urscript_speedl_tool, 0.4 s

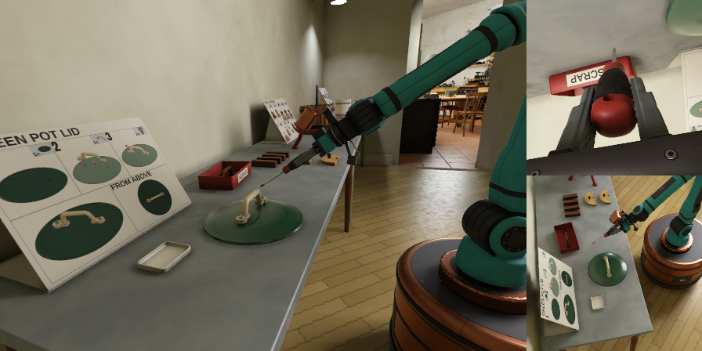R 104 208 847, -76 57 29, -36 0 -93, 31. Camera 319, -1 28 96, 100 5 0

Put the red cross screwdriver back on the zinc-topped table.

speedl(in_tool([0.083, 0.001, 0.019, 0.00, 0.00, 0.00]), a=5)
rq_move(197)
